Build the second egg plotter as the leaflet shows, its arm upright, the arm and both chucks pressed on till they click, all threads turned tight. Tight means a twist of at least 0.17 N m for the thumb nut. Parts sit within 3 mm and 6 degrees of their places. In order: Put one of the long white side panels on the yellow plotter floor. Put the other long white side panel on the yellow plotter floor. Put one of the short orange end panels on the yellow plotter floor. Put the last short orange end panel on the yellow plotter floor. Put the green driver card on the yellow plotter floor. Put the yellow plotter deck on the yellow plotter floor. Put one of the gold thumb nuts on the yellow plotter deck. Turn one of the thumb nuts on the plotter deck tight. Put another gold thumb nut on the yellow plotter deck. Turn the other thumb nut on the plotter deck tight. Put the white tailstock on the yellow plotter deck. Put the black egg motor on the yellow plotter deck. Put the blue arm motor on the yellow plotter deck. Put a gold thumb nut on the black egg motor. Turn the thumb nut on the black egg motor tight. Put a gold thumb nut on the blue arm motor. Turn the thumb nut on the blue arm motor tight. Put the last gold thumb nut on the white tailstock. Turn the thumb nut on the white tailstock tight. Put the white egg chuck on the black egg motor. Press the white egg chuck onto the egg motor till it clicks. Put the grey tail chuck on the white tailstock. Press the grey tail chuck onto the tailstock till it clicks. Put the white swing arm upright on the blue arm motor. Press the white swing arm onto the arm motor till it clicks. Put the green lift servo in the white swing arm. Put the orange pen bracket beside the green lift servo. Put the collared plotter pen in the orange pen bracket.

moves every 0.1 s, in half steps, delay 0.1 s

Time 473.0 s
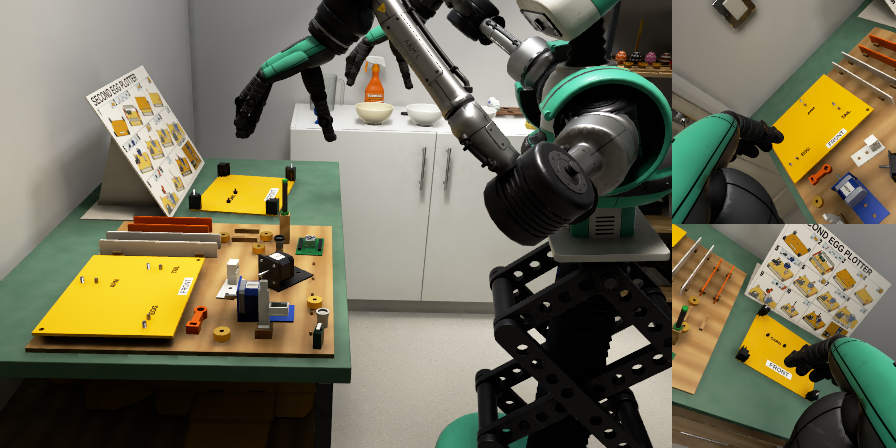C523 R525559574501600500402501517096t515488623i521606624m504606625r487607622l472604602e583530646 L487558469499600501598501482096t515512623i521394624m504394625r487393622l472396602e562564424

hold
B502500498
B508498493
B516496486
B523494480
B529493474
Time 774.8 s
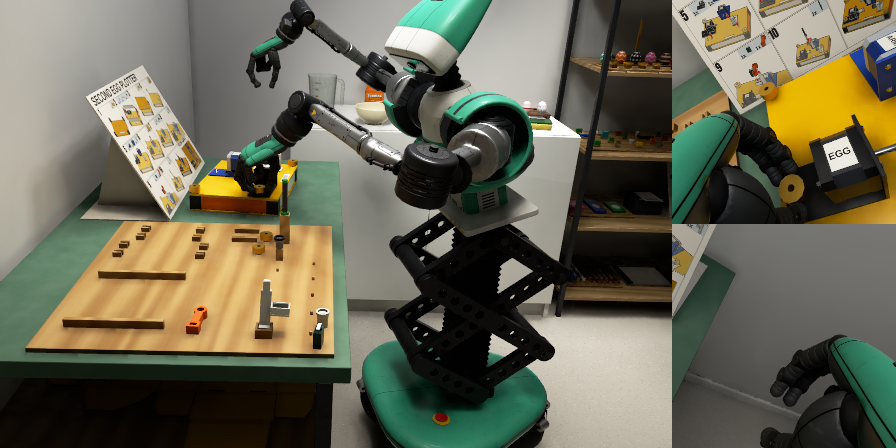C523 R453585708500600500402500517026t515526624i524568625m507567625r490540566l478539559e534581749 L463619584497598518599500514022t515473625i523435625m506437624r490459558l478459553e542587512

L503498501498426501500t500493499i500500501m500500501r500501507l501502506
L502498499497462499500t501487497i500502500m500503499r500500504l501501503
L502502499499486498500t502480494i499504498m500505497r500500497l500499498
L500500500499496498500r500500497l501500497
Lt502481494i500504498m500505498r500500497l501500498
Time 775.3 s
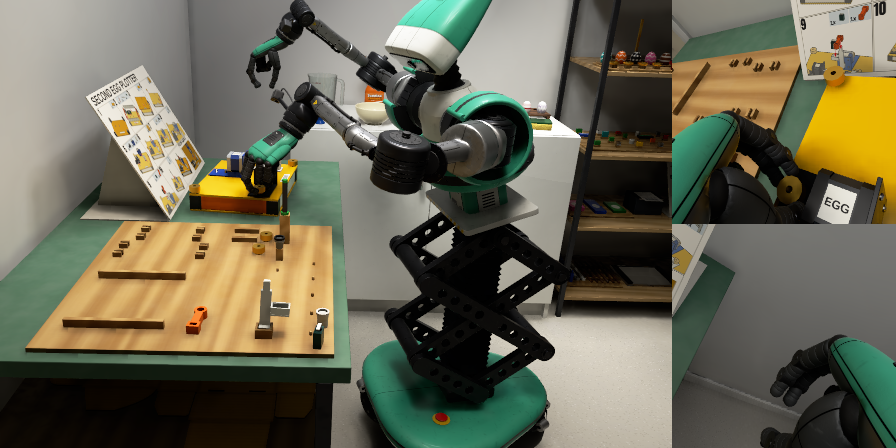C523 R453586708500600500402500517026t515526624i524568625m507567625r490540566l478539559e534580749 L463618584487598514576500565018t515471624i523437625m506438624r490459563l479461557e532584521

Li500504499r500500497l501499498
L496500497499504498500m500506499l500500498
L495500496499536498500m500506498r500500497l500500498
L493502495501572497500l500500498
L493502495502596499500r499499498l500499498e561512449
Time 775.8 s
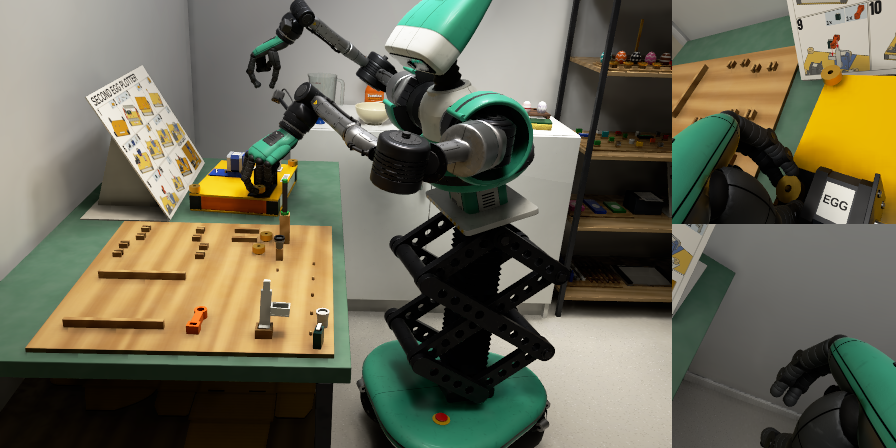C523 R453586708500600500402500517026t515526624i524568625m507567625r490540566l478539559e534580749 L463619584489598514581501558017t514471624i523438624m506439624r491460559l479460554e533585520

L494502497502602499500m500504499e556512457
L492502498501604502500
L493502499501604502500t500482495r500499499l500499499
L493500499503604501500
L492500502503594501500t499486496m500502499
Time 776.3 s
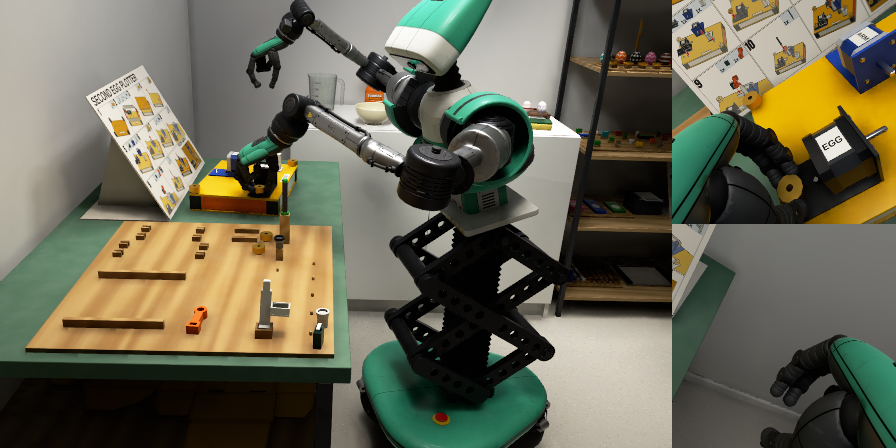C523 R453586708500600500402500517026t515526624i524568625m507567625r490540566l478539559e534581749 L463619584504599516597500478017t517470624i523438624m506440624r490459557l479459552e544588511

L494500501503530501500t499495499i500502500m500501500
L497500499501454502500t500501500i500500499m500499500r500501501l500501501e513484491
L502500499500404500500t500501500i500498500e513484491
L504500500500392500500t500501500i500498500m500498500
L504500503500386500500t500500499
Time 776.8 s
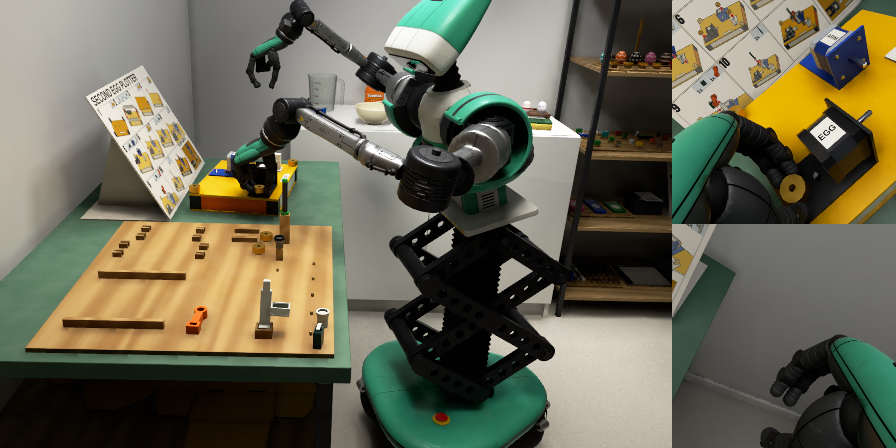C523 R453586708500600500402500517026t515526624i524568625m507567625r490540566l478539559e534581749 L462619583504599516596500473020t516473625i524436624m506439624r490459557l478459552e544588511

L504500503500380500500
L504500503501390502500t499497499i500501501m500499501r500501509l501502508e435482553
L502498504498422501500t500493499i500499500l501502507
L501498502497458499500t500488498i499502500m500502500r500500505l501501504
Lt502482496i499504499m500506498r500499498l500499498
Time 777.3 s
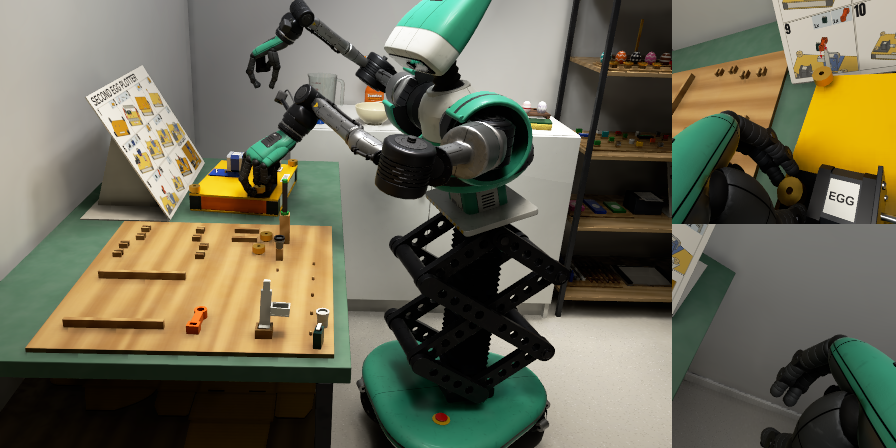C523 R453586708500600500402500517026t515526624i524568625m507567625r490540566l478539559e534581749 L462619584488598515581500559022t515474624i524436625m506437625r490461564l479461558e534585519

L499500498499502498500t503481495i499506499r500500497l501500497
L498500496499514498500t503481495m500507498r500500497l501499497
L496502497500536500500r500500497l501499498
L495502496501574497500t502483495m500506498l500499498
L494502497501608497500t501485496i500502499m500504498r500500497l500500498e562514451
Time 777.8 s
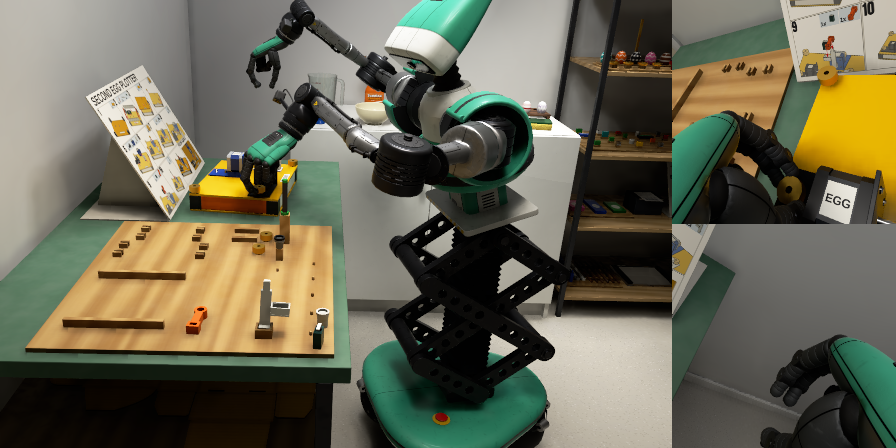C523 R453586708500600500402500517026t515526624i524568625m507567625r490540566l478539559e534581749 L463619584489598515583501556017t515471624i523439625m506439625r490460561l479460555e534585519

L494502497500620500500t500487496i500501499m500503498l500500498
L495502498501618502500t498488497i500500499r500499497l500499498
L493502499503614501500t498489497m500503499
L491500500503608501500i500502500
L496500500503544501500t499496499i500501500m500502500r500500501
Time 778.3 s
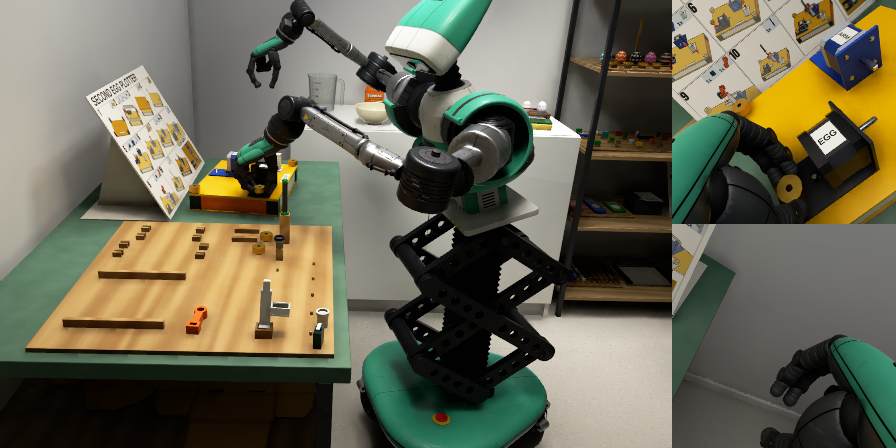C523 R453586708500600500402500517026t515526624i524568625m507567625r490540566l478539559e534581749 L463619584506599516594500465018t516470624i523437624m507438624r490459557l479459552e544590511

L499500498503462501500t500501500i500500501m500499500r500501501l500501501e511486492
L501500497500408500500i500499500e513482491
L504500498501392502500t500501500i500498500m500497500e496496502
L504500503501388502500
L505500504500382500500i500500499
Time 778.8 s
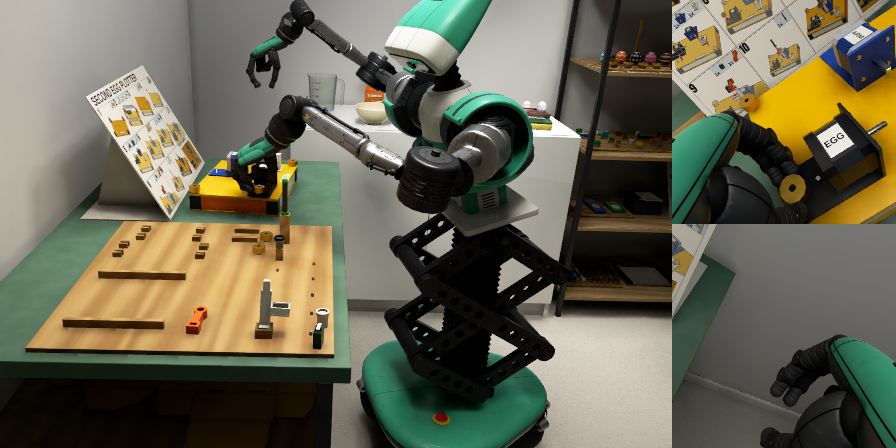C523 R453585708500600500402500517026t515526624i524568625m507567625r490540566l478539559e534581749 L462619583502598517600500490021t516473625i524436625m507437624r491460558l478460553e544589511

L503498505500388500500t500497500i500502501m500501501r500500508l500501507e433474553
L502498504498418501500t500493499i500499501m500500501
L501498502498454501500t500488497i500501500m499503499r499499504l501500504
L502500499t502482495i499504498m499505497r499499498l501499498
L499500498499500498500t503481494i499506498m499506497r500500497
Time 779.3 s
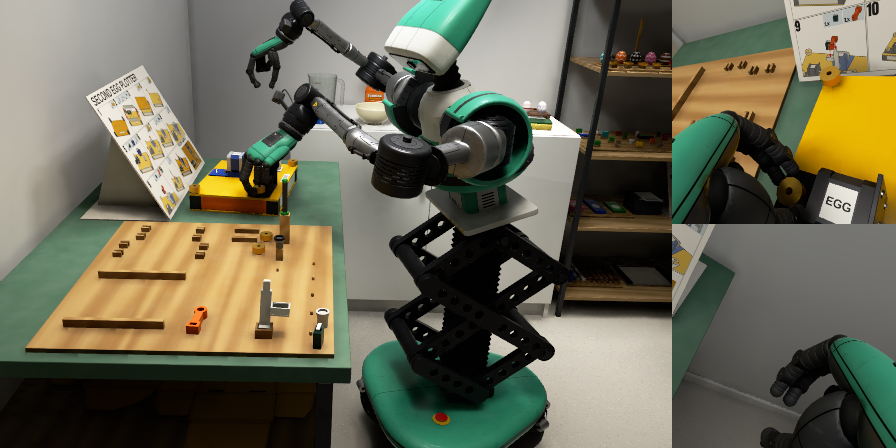C523 R453586708500600500402500517026t515526624i524568625m507567625r490540566l478539559e534581749 L463619584487598514578501563022t513473625i524436625m506437625r490460565l478461559e532586520

L496500497499512498500t503481495i499505499m500505498r500500497
L496498497501530497500r500500497l500500498
L494500497501570497500l500500498
L494500497501606497500t502483495r500500497l500500498e561512452
L494500497500620500500t502484495i500503499m500503499r500499497l500499498
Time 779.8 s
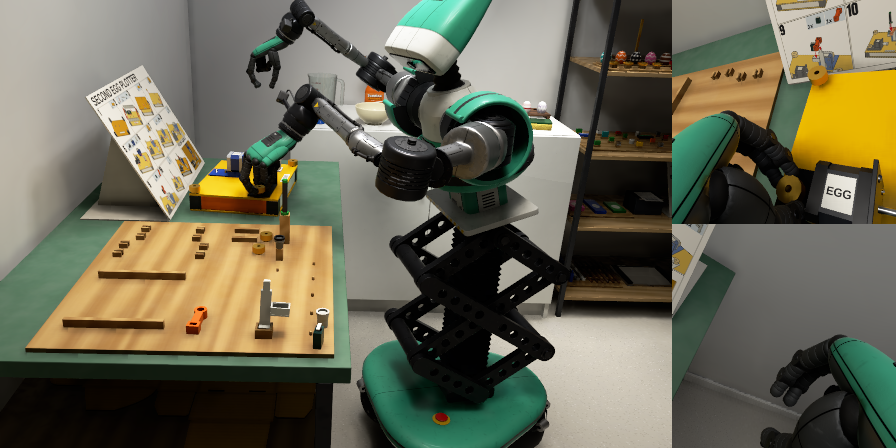C523 R453586708500600500402500517026t515526624i524568625m507567625r490540566l478539559e534581749 L463619584492598516589500545017t514470624i523438624m506440623r490460560l479460555e536587517

L493500499501618502500t501486496m500502500l500499498
L493500499503616501500t500487496i500503499m500501500r500499498l500499498
L491500500503610501500t500489497i500502499
L494498501503552501500t500495499i500501500m500501500e493504504
L497498499503470501500t499500500i499500500m500500499r500500501l500500501
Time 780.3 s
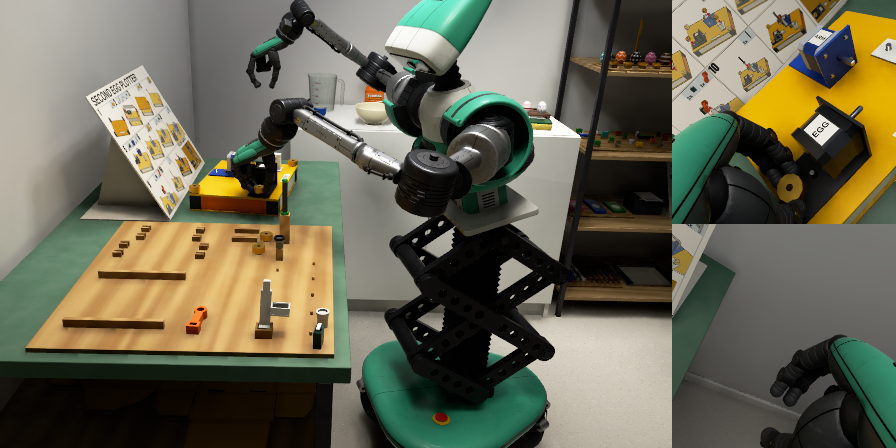C523 R453586708500600500402500517026t515526624i524568625m507567625r490540566l478539559e534581749 L462619584509599514587500450017t515470624i524437624m506439624r490459557l478459552e543591512

L502498499501412502500t499500500i500499500m500499500
L504498500501392502500t500501500i500498500m500498500e496500505
L504500503501388502500i500498500m500497500
L502500504502382499500
L502500504500384500500t501497500i500501501m500500502r500501508l501502507e434476551
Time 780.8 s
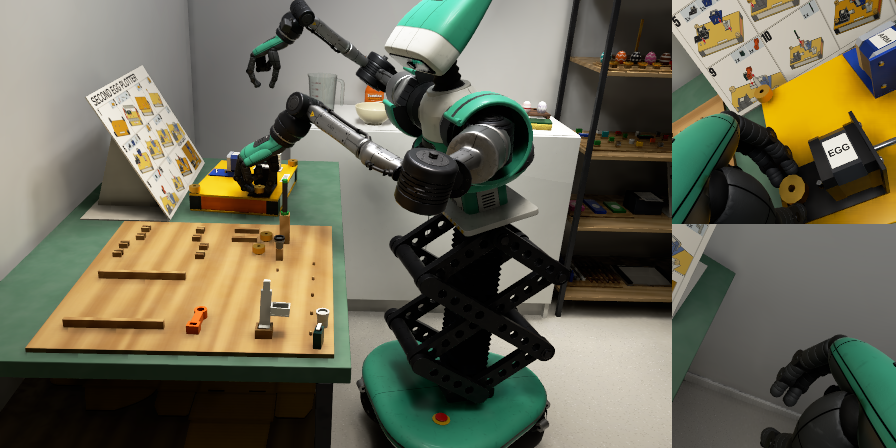C523 R453585708500600500402500517026t515526624i524568625m507567625r490540566l478539559e534580749 L462619584498598518600500508022t514473625i524435625m506438624r490459558l478459553e542590512

L502498504498414501500t501494499i500499501m500499502
L501498502498452501500t502487497i500502500m500502500r500500505l501501504
L502500499499480498500t502482495i499505498m500504497r500499498l500499498
Lt502481495m500505498r500500497l501500497
Lt503481494i499504498m500505498r500500497l501500497
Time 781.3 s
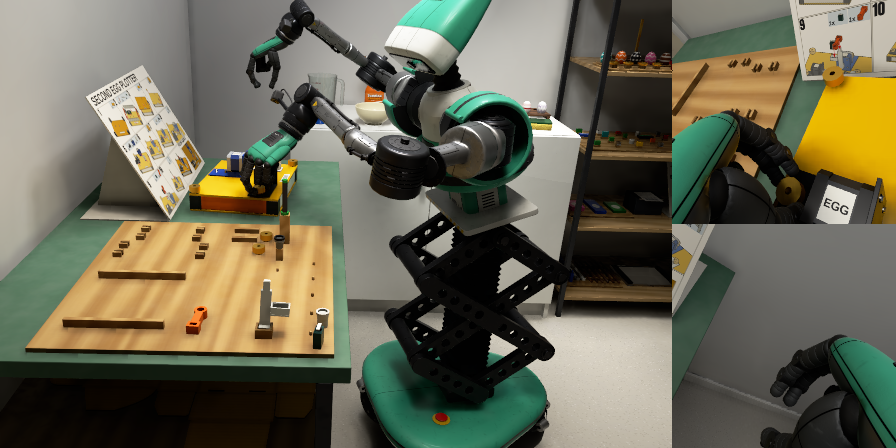C523 R453586708500600500402500517026t515526624i524568625m507567625r490540566l478539559e534581749 L463619584487598514577501564019t514472624i523437625m506438624r490459564l479460558e532587521

Li500503499r500500497l501500498
Ll500500498
L496500497499524498500t502483495r500500497l500500498
L495500496499562498500l500500498e543504461
L494500494502592499500r500499497l500499498
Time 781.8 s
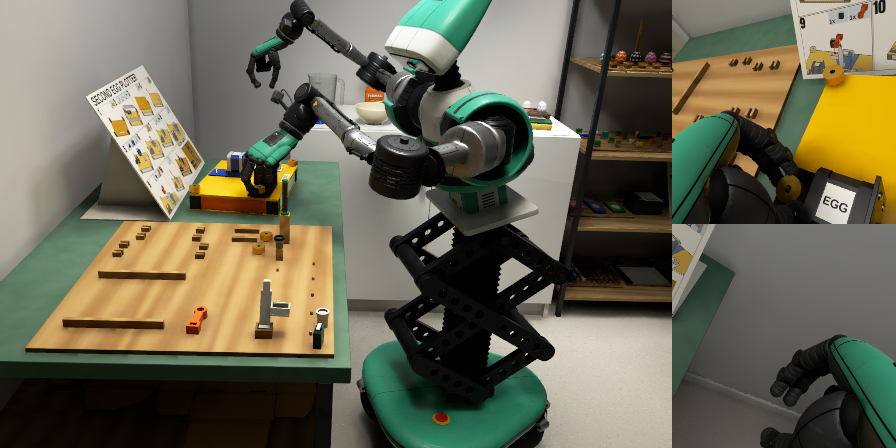C523 R453586708500600500402500517026t515526624i524568625m507567625r490540566l478539559e534580749 L463619584488598514579501561017t515470624i523438624m506438624r490460560l479460554e532587520

L493500495502602499500l500499498
L494500497502604499500t500483494
L492500498500604500500r499499499l500499499
L492500498503604501500t499483494e505512497
L493498499503602501500t498484495
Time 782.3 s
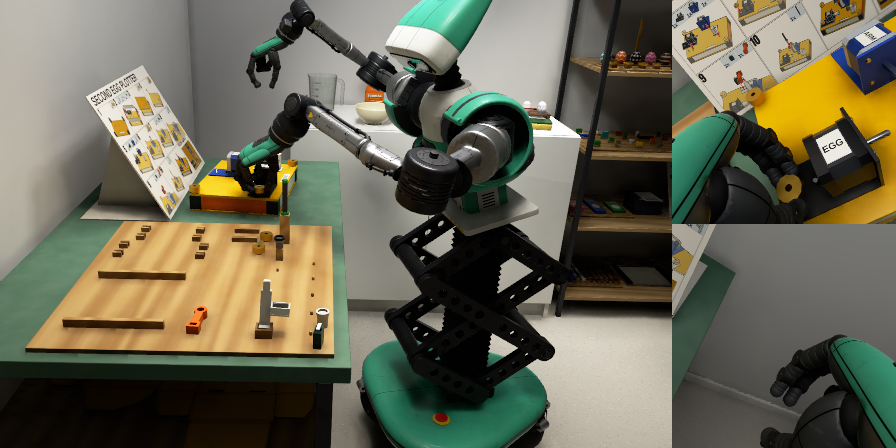C523 R453586708500600500402500517026t515526624i524568625m507567625r490540566l478539559e534580749 L463619584503599517598500482017t516470624i523438624m506438624r490459557l479459552e543590511

L493498499504552503500t499492498i500501499m500502499
L496498497501474502500t500501500i500501500m500501500r501500500l500501500
L500498496500414500500i500499500m500499500
L504498498500390500500t500501500i500499500m500497500e498496501
L503500501503384501500
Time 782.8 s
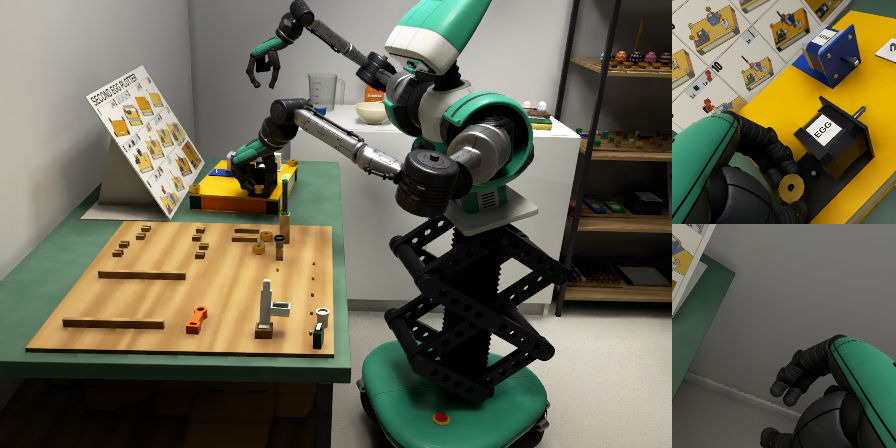C523 R453586708500600500402500517026t515526624i524568625m507567625r490540566l478539559e534580749 L462619583505599516595500468019t516472624i524437624m506439624r491458557l478459551e544590511

L505498504501378502500i500499500
L503498505500384500500t500498500i500499502m500501502r499502509l501502508e432476552
L502498504498414501500i500501502
L500500500497452499500i500500501m500499501
L502500499499482498500t501492498i499500499m500499499l500499502
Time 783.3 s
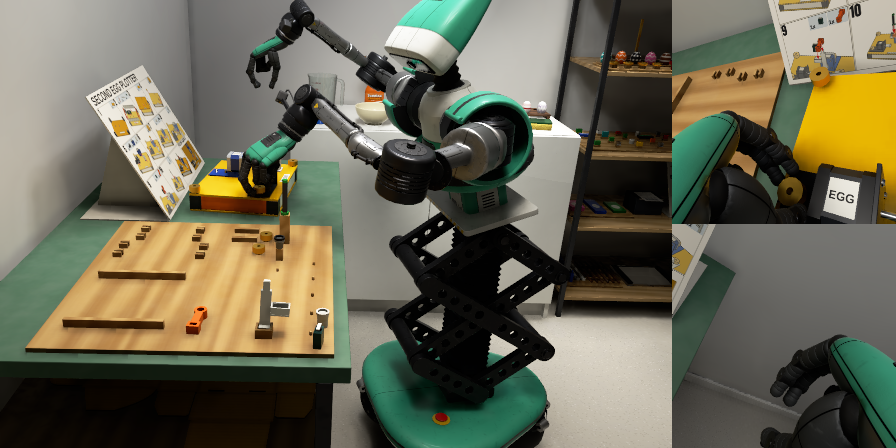C523 R453586708500600500402500517026t515526624i524568625m507567625r490540566l478539559e534581749 L462619584489598515582500558023t514474625i524435626m506437625r490460563l479461557e534587519

L500500500499498498500t502486497i499502498m500502498r500499498l500499498
L500500500499510498500t503481495i499505498m500505498r500500497l501500497
L497500499499528498500t503481495m500505498r500500497l501500497
L494502497501566497500t503482495i500505499m500504499r500500497l501499498e545504460
L494502497501602497500m500504499r500500497l501500498
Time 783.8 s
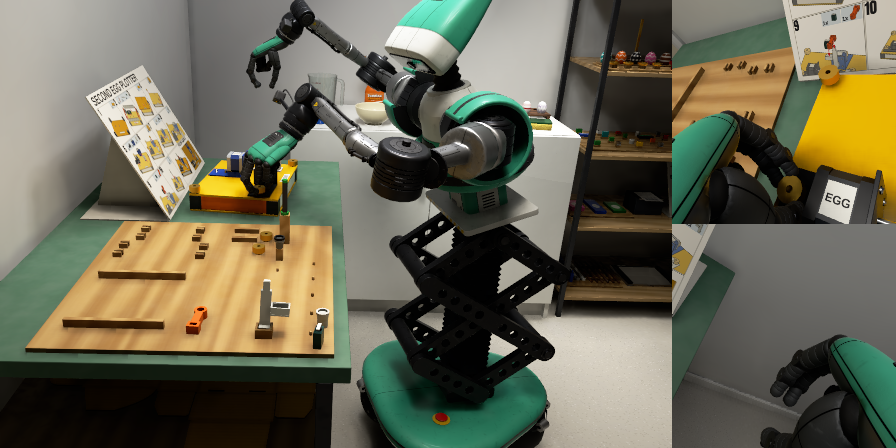C523 R453586708500600500402500517026t515526624i524568625m507567625r490540566l478539559e534581749 L463619584489598514582501558017t514471624i523438624m506439623r490460563l479461557e533588519

L494500497502620499500t502482495m500503499l500500498
L493500499503620501500r500500497l500500498
L493500499503616501500t500484495l500500498
L491500500501612502500t500486496i499504499m500502500
L494500501503560501500t500493498i499502499m500501499e490506507
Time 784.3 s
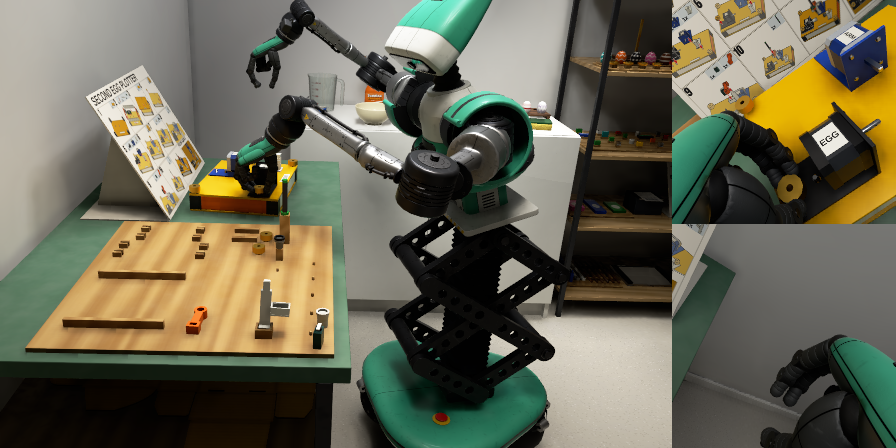C523 R453586708500600500402500517026t515526624i524568625m507567625r490540566l478539559e534581749 L463619584506599516595500468016t516470624i524437625m506440623r490460559l479460553e543591511

L497500499503478501500t500501500i500501500m500500499r500500501l500500501
L501500497501414502500i500499500m500499500
L504500500501390502500t499501500i500498500m500498501e498500501
L505498502501384502500t500501500i500498500m500497501
L504500503502380499500
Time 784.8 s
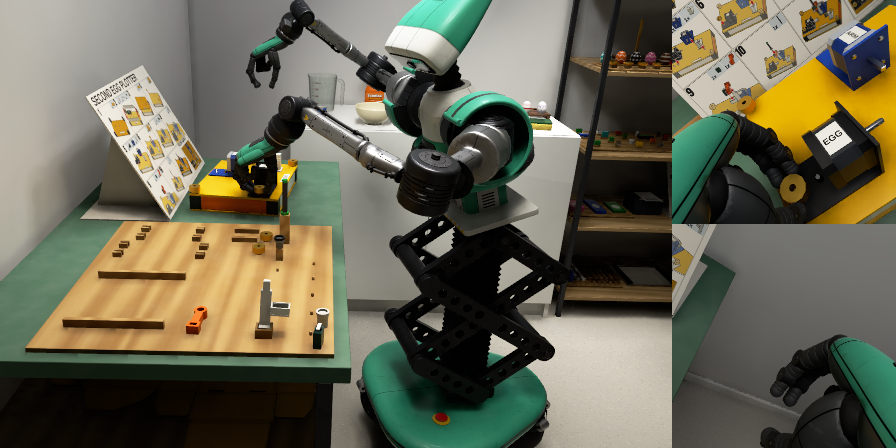C523 R453586708500600500402500517026t515526624i524568625m507567625r490540566l478539559e534580749 L462619583502599517599500487020t514473625i524436625m506439623r490460559l479461554e544590511

L502498504500384500500t500498500i500501501m500499502r500500507l500500506e434476551
L502498504500414500500t501493499i500500501m500500501r500500506l500500505
L501498502498450501500t502485497i499503499m500503499r500499503l500500502
Lt503480494i499506498m500506497r500500497l501500497
L499500498499498498500r500500497l501499497
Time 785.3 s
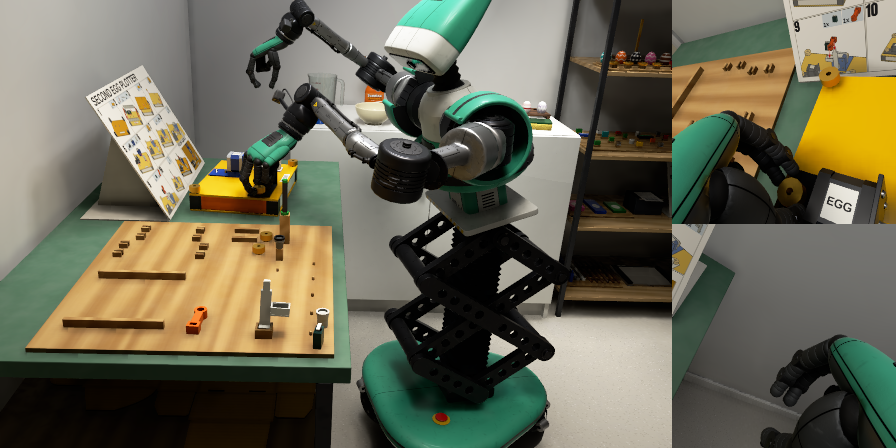C523 R453586708500600500402500517026t515526624i524568625m507567625r490540566l478539559e534581749 L463619584488598515578500563021t514473625i523436625m506437625r490460565l478461558e532588520

L496500497499512498500t502482495m500506498r500500497l501499498
L496500497499528498500t502482495i500504499r500500497l500499498
L495500496499566498500l500500498
L494502497501602497500r500500497l500500498e561510449
L494500497502620499500t501484495i499502499m499505498r500499497l500499498
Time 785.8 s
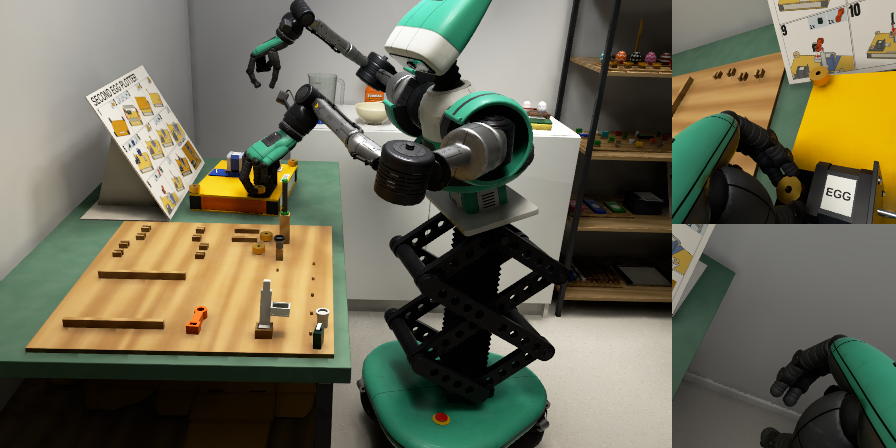C523 R453586708500600500402500517026t515526624i524568625m507567625r490540566l478539559e534581749 L463619584491598516588501547017t515471624i523439624m507439624r490460560l479460554e536589517

L494500497500620500500t500486496i499501500m499504499l500499498
L493500499501616502500t499487496m500503499
L493500499503612501500t499488497
L493500499503558501500t499494499i500501500m500502500
L496500497503476501500t500501500i500500499m499500500l500500501e509490495
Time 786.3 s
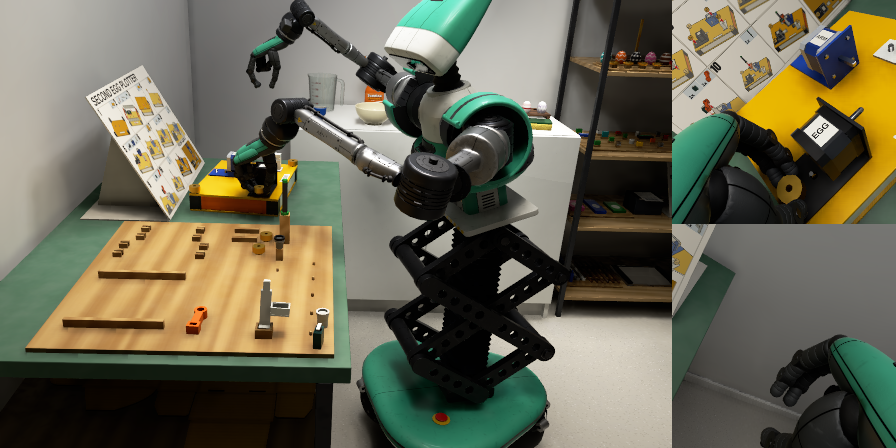C523 R453586708500600500402500517026t515526624i524568625m507567625r490540566l478539559e534581749 L463619584508599514587500451018t516470624i523438625m506438624r491459557l478459552e542593512

L501500497501414502500i500499500m499499500
L504500498501392502500t500501500i500498500m500497500
L504500500502386499500
L504498503502380499500t500501500
L502498504500382500500t499497500i500502501m501501501r500501509l501502507
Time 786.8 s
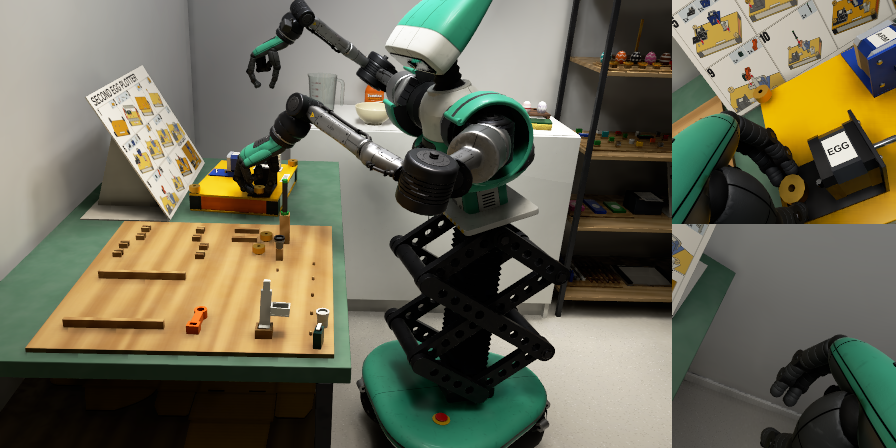C523 R453586708500600500402500517026t515526624i524568625m507567625r490540566l478539559e534580749 L463619583499598518600500507022t516473625i523436625m506437624r491459557l478459553e542590512

L502498504498414501500t500492498i500501500m501500500
L501498502497452499500t500487497i500503499m500503499r499500505l500501504
L502500499497480499500t502482495i499505498m499505498r499499498l500500498
Lt503482495m499505498r500500497
Lt503481495i499504499r500500497l501499498
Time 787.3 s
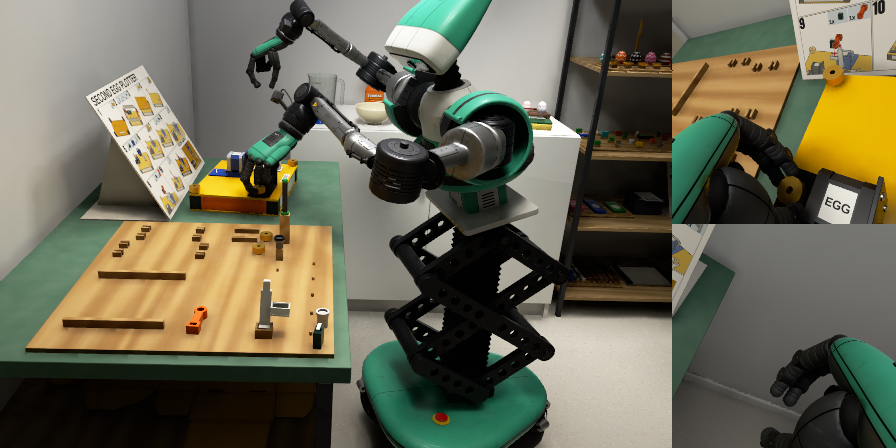C523 R453586708500600500402500517026t515526624i524568625m507567625r490540566l478539559e534580749 L463619584488598514577501564018t513471624i523438624m506439624r490460564l479460558e532588521

Lt503482495r500500497l501499498
Lt503483495l501499498
L496500497501524497500t503485495r500500497l500500498
L494500497501562497500t503486496i500503499m500502499r500499497l500500498
L494502497502592499500t503488497m500501500l500500498
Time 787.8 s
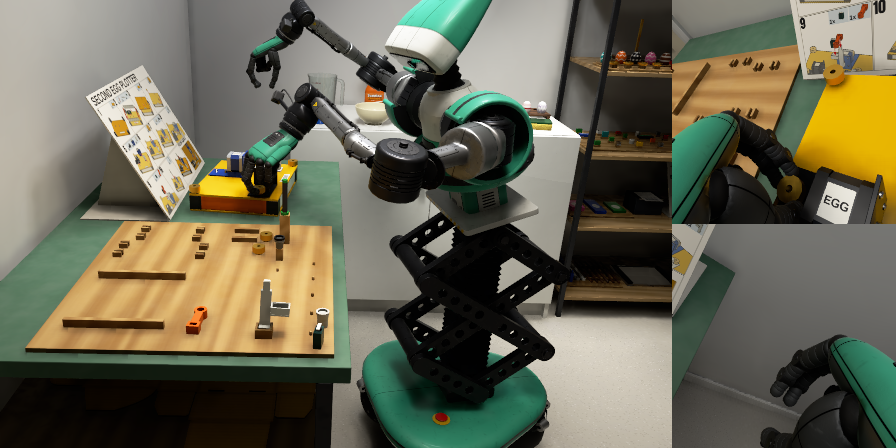C523 R453586708500600500402500517026t515526624i524568625m507567625r490540566l478539559e534580749 L463619584488598514579501561016t513470624i523438625m506439624r490460560l479460554e532589520

L494500497500602500500r500499498l500499498e559510453
L492500498500604500500t501487496r500499498
L491500500502604499500l500499499
L492500502503602501500r500499499
L494500501503602501500t500488497
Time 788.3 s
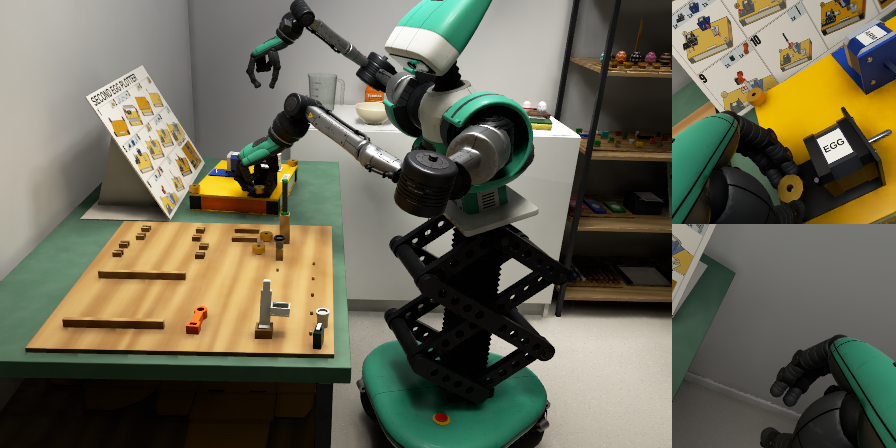C523 R453586708500600500402500517026t515526624i524568625m507567625r490540566l478539559e534581749 L463619584503599516598500482017t515470624i523438624m506440624r490458556l478459551e543591512

L496500500503552501500t500494499i500501500
L497500499503474501500t500501500i500501500m500500499
L501500497500414500500t500501500i500499500m500499500
L504498500500392500500t500501500i500498500m500497500
L504498503501384502500t501501500i500498500
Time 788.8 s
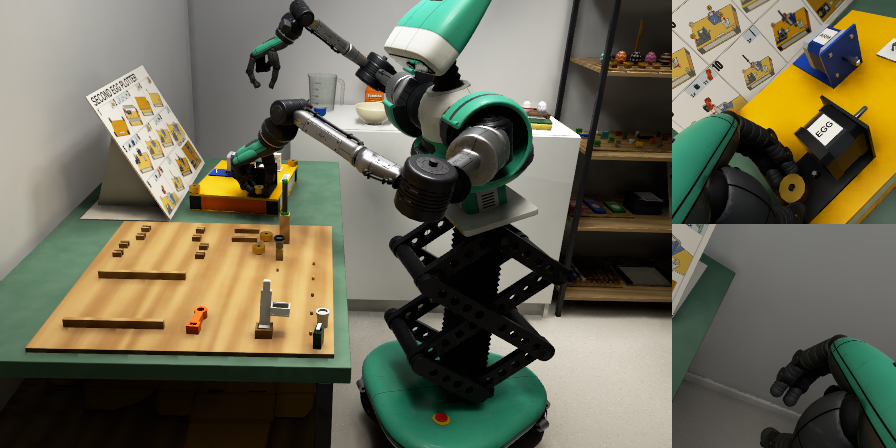C523 R453586708500600500402500517026t515526624i524568625m507567625r490540566l478539559e534581749 L462619583505599516595500468019t514472624i524437625m506440623r490458556l478458551e544592511

L504498503501378502500
L504498503500384500500t501498500i500501501m501500502r500502510l501503508
L502500504500416500500t501494499i500499500m501498501
L502500504498452501500t502488498i500502500m500501500r500501506l500501505e463490533
L500500500499480498500t502482495i499505498m500504498r499499498l500499499
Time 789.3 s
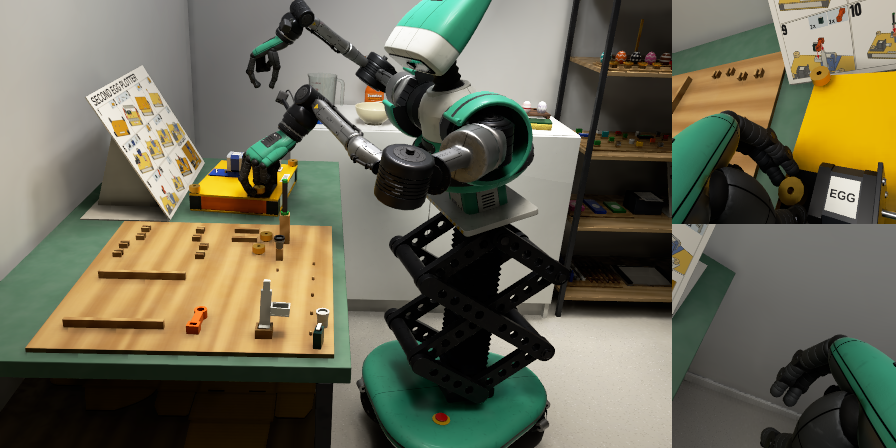C523 R453586708500600500402500517026t515526624i524568625m507567625r490540566l478539559e534581749 L462619584489598516582500557023t514474625i524436625m506437625r491460563l479461557e533590519

L499500498499496498500t503480494i499506498m499506497r500500497l501500497
L496500497499510498500i499506498m500506498r500500497l501499498
L496500497499528498500r500500497l501499498
L495500496501568497500i500504499l500500498
L494500497501604497500r500500497l500500498
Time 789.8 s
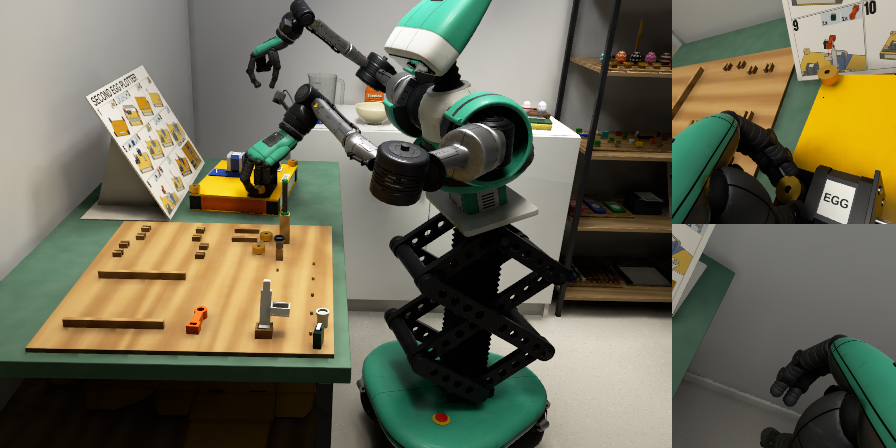C523 R453586708500600500402500517026t515526624i524568625m507567625r490540566l478539559e534581749 L463619584489598514582501558017t515471624i523439624m506438624r490460561l479460555e533589520

L494500497500618500500r500499497l500500498e561510457
L492500498501618502500t500482494l500499498
L493500499503618501500l500499498
L491500500503614501500t499484495m500504498
L493498499503554501500t499493498i499502499m500502499l501500500
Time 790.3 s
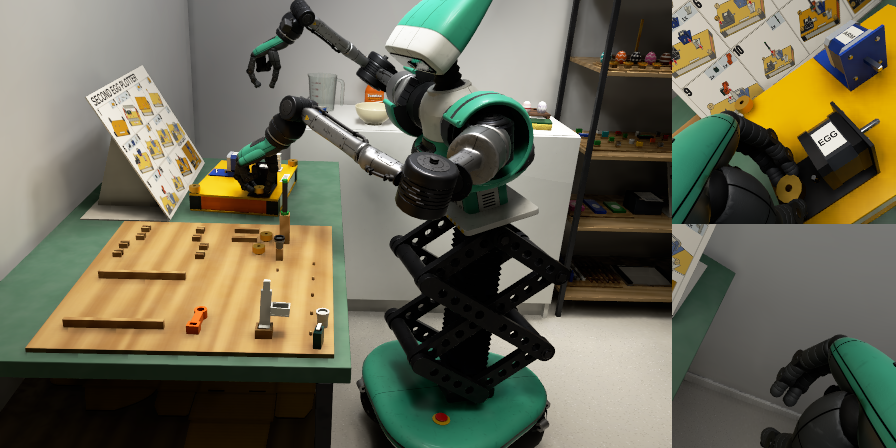C523 R453586708500600500402500517026t515526624i524568625m507567625r490540566l478539559e534580749 L463619584506599516595500468017t516470624i524438624m506438624r490459557l479459552e543592512

L496498497503468501500t500501500i499500500m500499500l500501501
L501498497500406500500i500499500e511496492
L504500498501384502500t500501500i500498500m500498500
L504500503501378502500m500498500
L504498503500376500500i500499500e441484543
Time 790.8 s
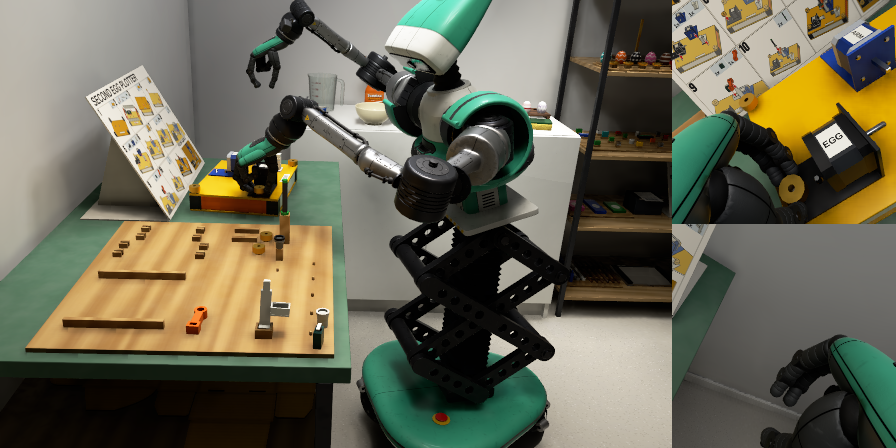C523 R453586708500600500402500517026t515526624i524568625m507567625r490540566l478539559e534580749 L462619583501598517600500492020t516473624i524437624m506437624r490459557l478460552e543593512

L502498504500390500500t500498500i500501501m500501502r500501509l501501507
L501498502498426501500t500493499i500499501m500500501e450484542
L501500502497462499500t501487497i500501500m500502499r500500505l501500504
L502498499499486498500t502481495i499504498m499505497r500499498l500499498
L499500498499502498500t503481494i499505498r500500497l501500497
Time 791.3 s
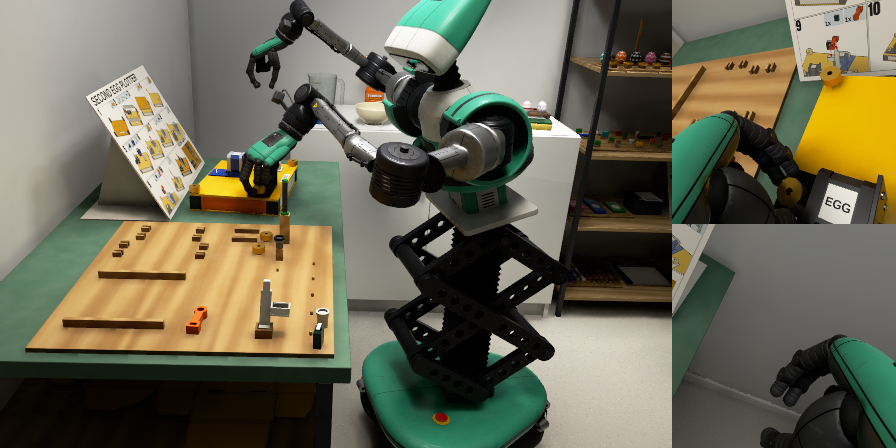C523 R453586708500600500402500517026t515526624i524568625m507567625r490540566l478539559e534581749 L462619584487598514578501563022t514473625i524436625m506437625r490460565l479461559e532590521

L496500497499514498500t503482495i499505499m500505499r500500497l501500498
L496500497501538497500r500500497l500500498
L494502497501578497500m500503499l500500498
L494502497502610499500r499500497l500500498e564510450
L492500498500620500500t501483495r499499497l500499498
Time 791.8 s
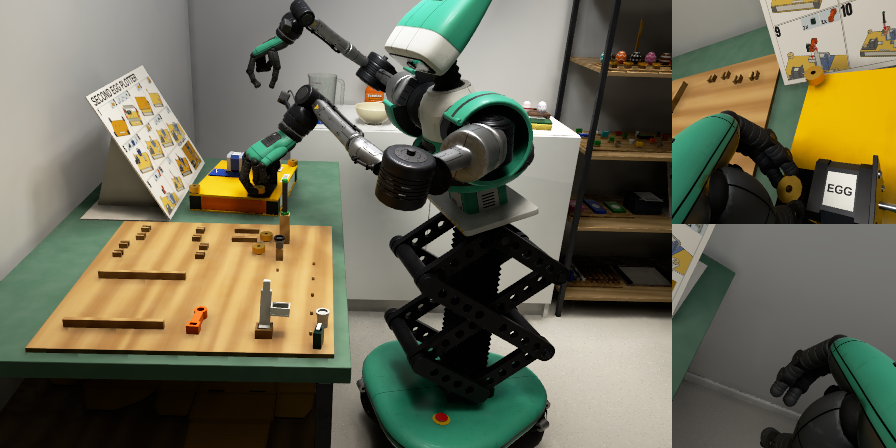C523 R453586708500600500402500517026t515526624i524568625m507567625r490540566l478539559e534581749 L463619584493598516591500542017t515471624i523438624m506440623r491459560l479460555e536591517

L493500499502618499500i500504499l500499498
L491500500503618501500t500484495r500499498l500499498
L492500502503604501500t500488497i500503499m500501500
L496500500504528503500t500496499i500501500r500500501l500500501
L499500498503446501500t500501500i499500500m500499500
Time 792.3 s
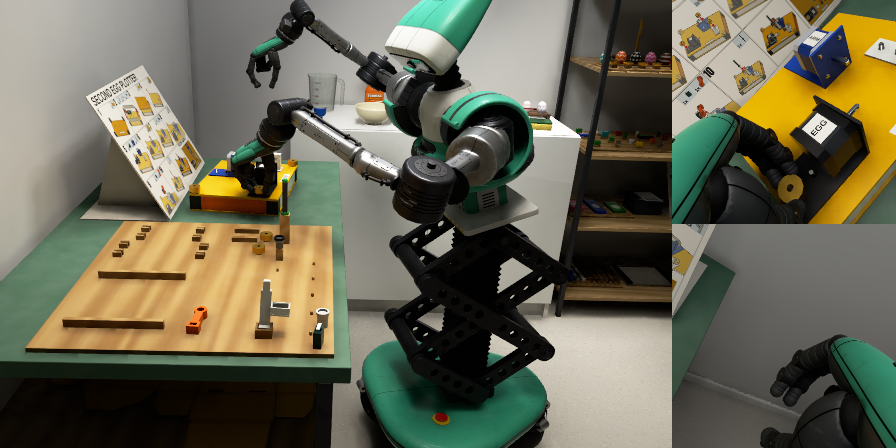C523 R453586708500600500402500517026t515526624i524568625m507567625r490540566l478539559e534580749 L462619584509599514585500447016t516470624i524438625m506440623r490458557l478459552e542594513

L502500499500396500500t500501500i499498500m500498500e508496494
L503498501500382500500t500501500i499498500m500498500
L504500503501376502500m500498500
L504498503501376502500t501498500i501499501m501497502r500501504l501501504e437480547
L504498503500400500500t501496499i501498500r500501508l501502506
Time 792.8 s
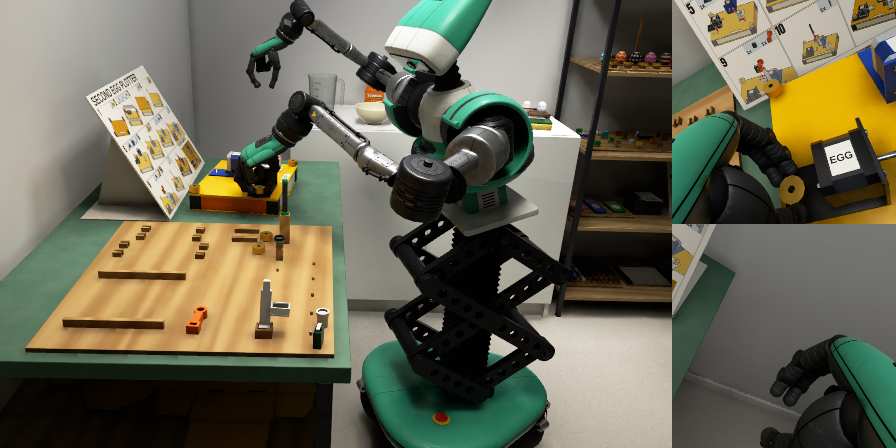C523 R453586708500600500402500517026t515526624i524568625m507567625r490540566l478539559e534581749 L462619583496598518598500520022t515474625i523435625m506438623r490459558l478459553e540593514

L501498502498436501500t501489498i500502500m500501501r500501506l501501505
L501500502497470499500t502482495i499505498m500505498r500499500l500499500
L500500500t503479494i499507498m499507497r500500497l501500497
Lr500500497l501500497
Lt503482495i500505499m500506498r500500497l501500498
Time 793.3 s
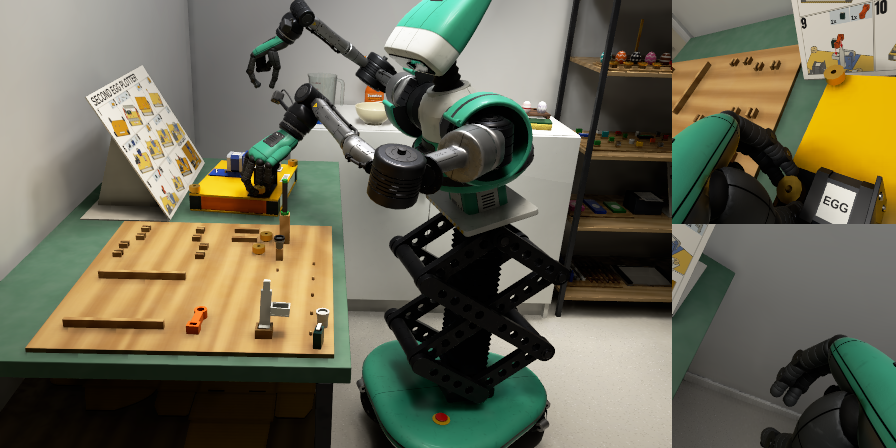C523 R453586708500600500402500517026t515526624i524568625m507567625r490540566l478539559e534581749 L463619584487598514576501565018t514471624i523438624m506438624r490459563l479460557e531591522

Ll500500498
L496500497501512497500r500500497l500500498
L495500496501546497500i499504499r500499497l500500498e533500469
L494502497501580497500t502483495i499503499m499504498l500499498
L493502495500600500500t501484495i500502499r500499498l500499498
